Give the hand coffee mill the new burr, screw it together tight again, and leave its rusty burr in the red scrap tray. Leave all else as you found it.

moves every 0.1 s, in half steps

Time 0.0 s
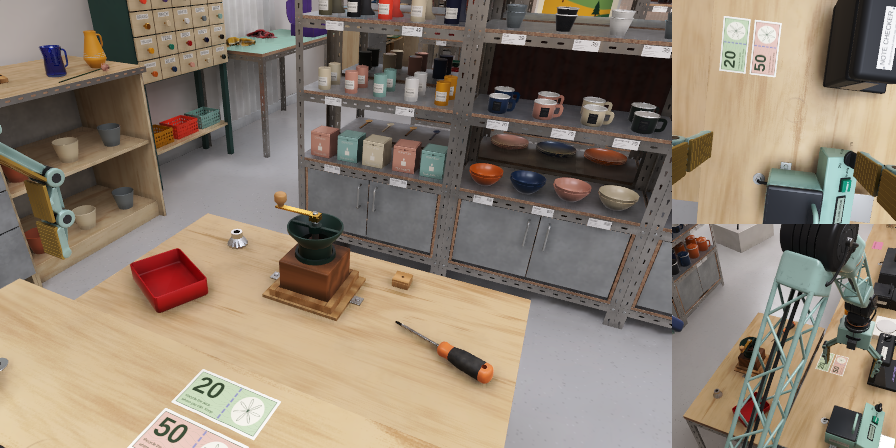C529 R409580348500600500455500410176e348405396

hold
B500504500
B500516500
B499531500
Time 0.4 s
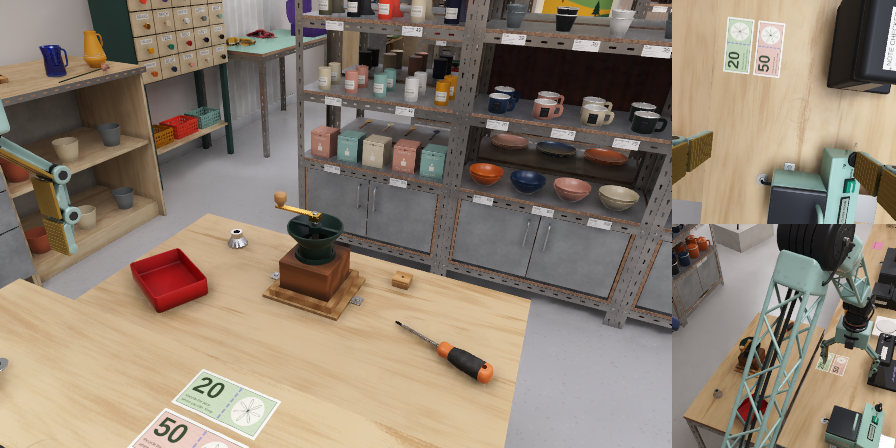C529 R410580352500600501455501411176e350405398

B499543499
B499550499
B499552499
B499549499
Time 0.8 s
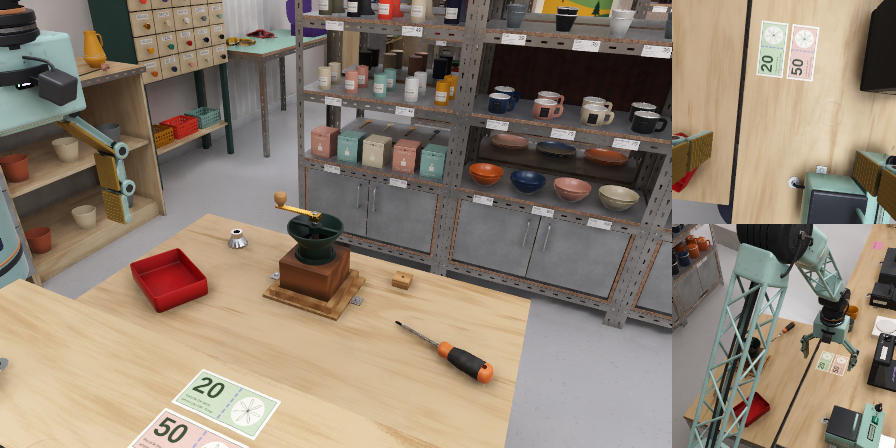C529 R420580372500600500455500411176e358405416

B499541499
B500528500
B500512500
hold
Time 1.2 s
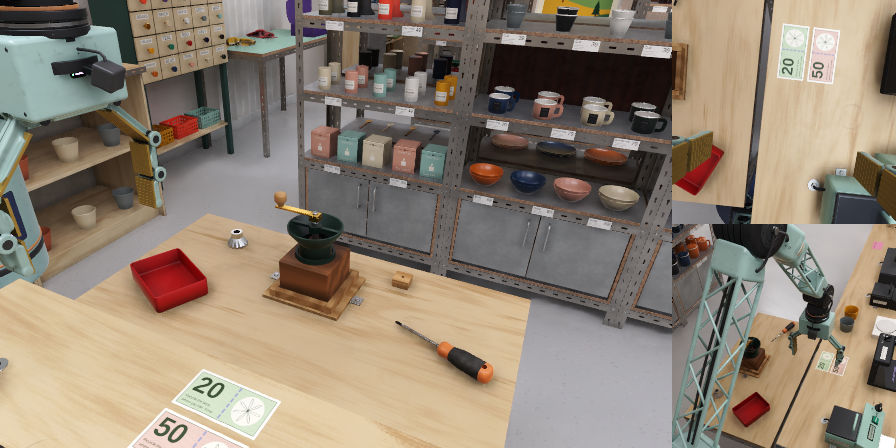C529 R424580381500600499455499411176e364405429

hold
hold
hold
hold
R520502503500494500460
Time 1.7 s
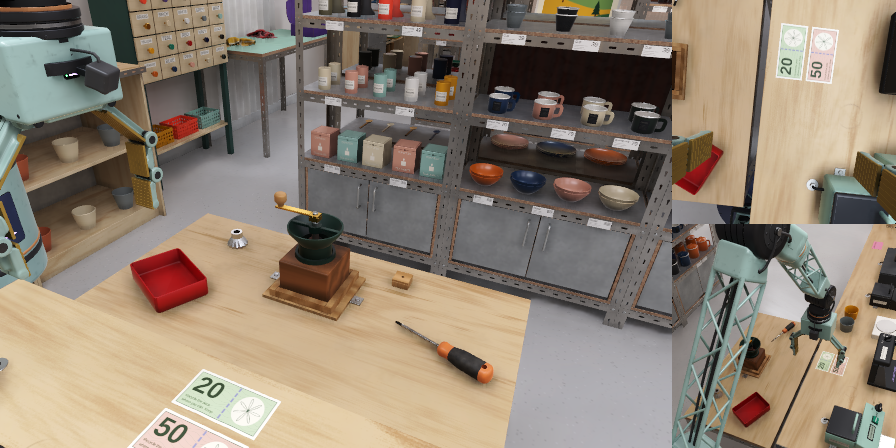C529 R424580380500600500455500411176e364405428

R545506508500486500460
R577510512500474500460
R599512516500462500460
R615514518500450500460
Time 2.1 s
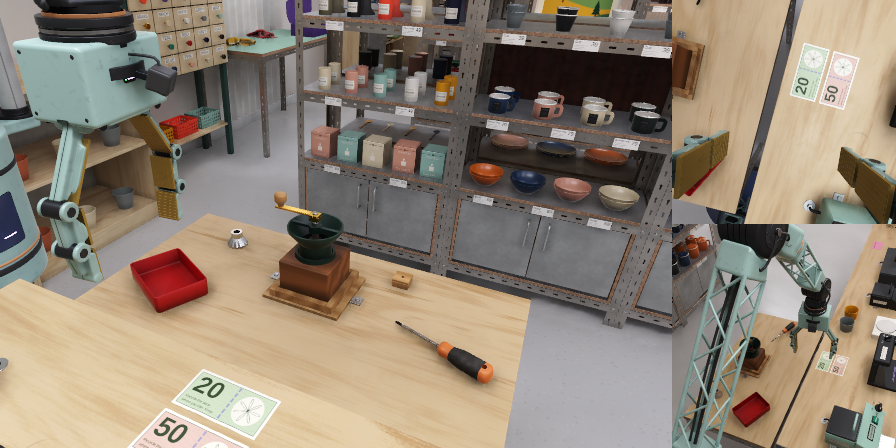C529 R439581382499600500473500404137e373410428

R621516520501440498460
R623516519501430496460
R621514518501426496460
R617516519499424496460
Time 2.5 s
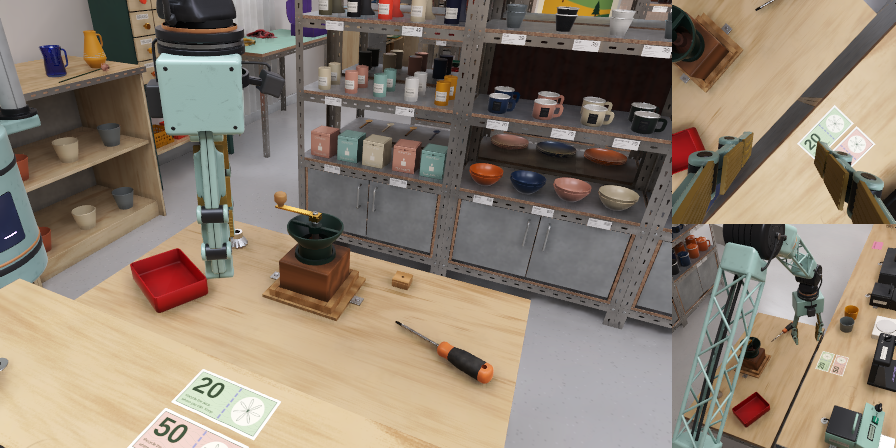C529 R466584386498600501524501403080e390422429

R611516517500422494470
R609512517500420494500
R607514516501422496500
R605514518501422496500
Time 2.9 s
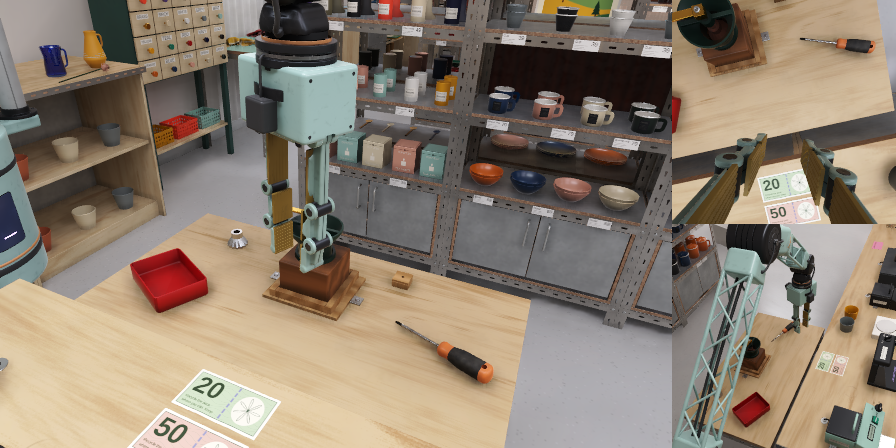C529 R490587390497600500574502433050e405434431

R605514516500422494500
R607514516500422494500
R609514517500422494500
R614516516502422494500
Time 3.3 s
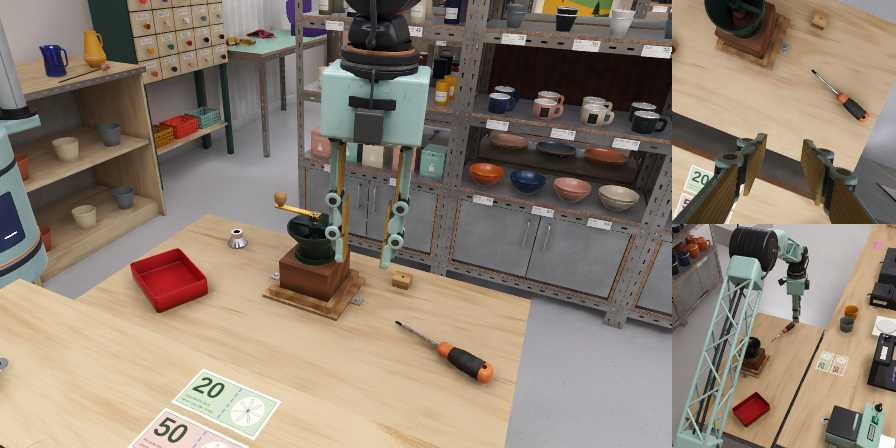C529 R513590394498600500599502487050e419449433

R616514516501424496500
R618518517499430496500
R614522516500434494500
R600528514500446494500
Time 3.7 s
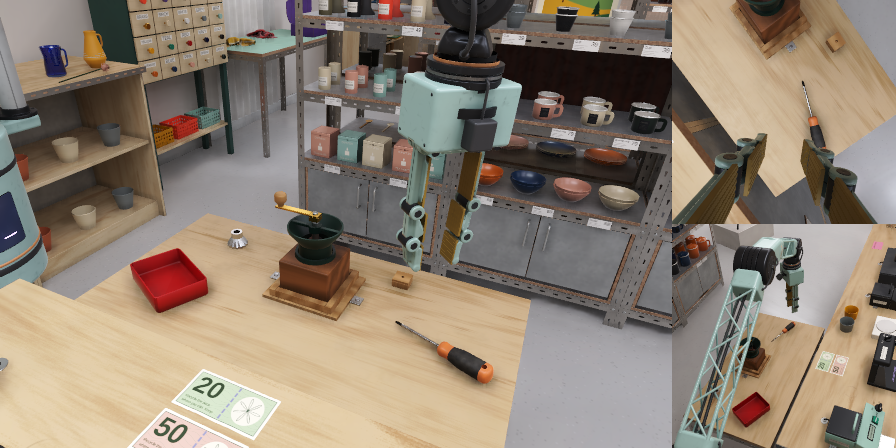C529 R538593398497600500591502541050e434472434

R586536511500458494500
R576544510500464494500
R561572506500470494500
R540604505499476496500
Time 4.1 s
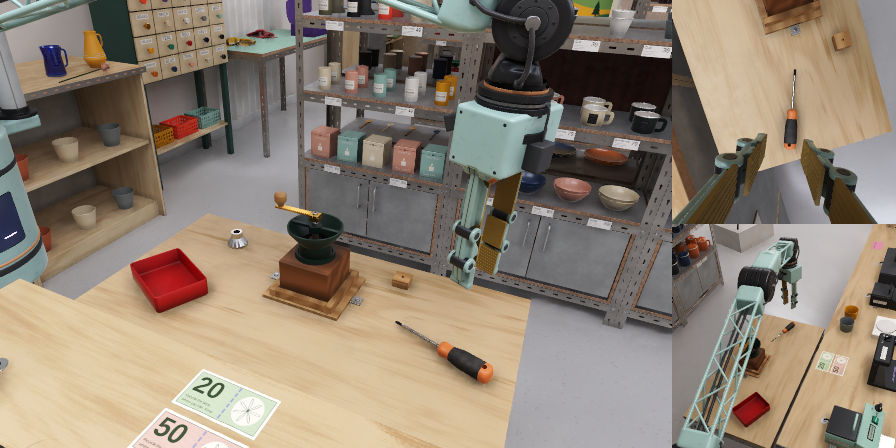C529 R553601400498600500577501564050e445498435

R520622501499486496500
R507620498
R501594496
R501566496
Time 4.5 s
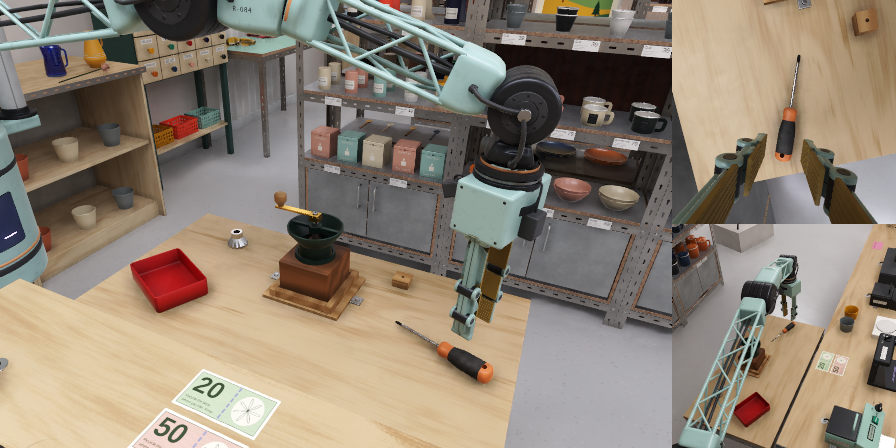C529 R557628401498600500571501570050e449514435

R501530498
R499510498
hold
hold
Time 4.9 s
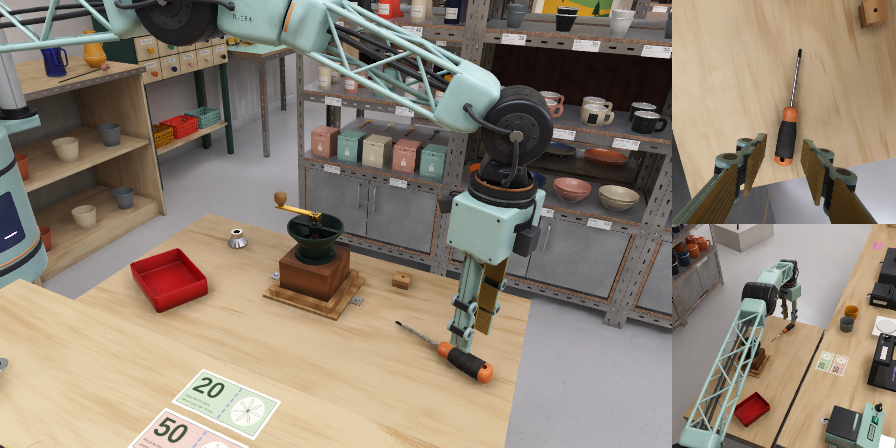C529 R557632401500600500571500570050e449515434

hold
hold
R501512502
R503526503500502500500
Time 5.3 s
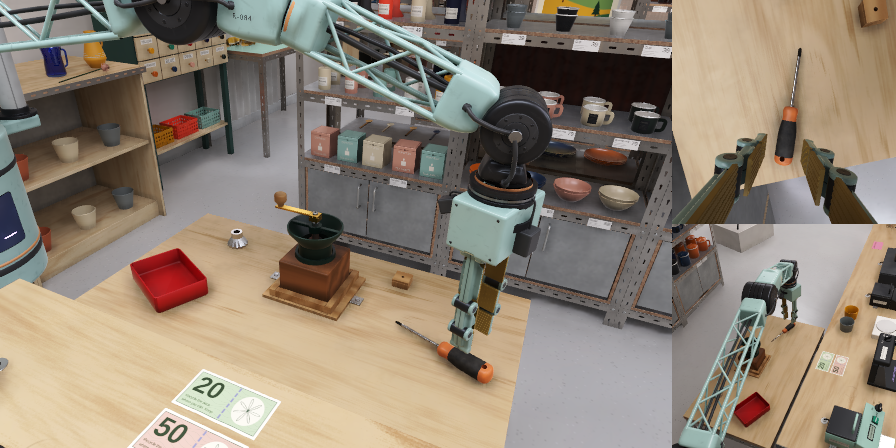C529 R557633401500600500572500570050e449515435

R505538503
R505540503500502500500
R503540503
R500540500
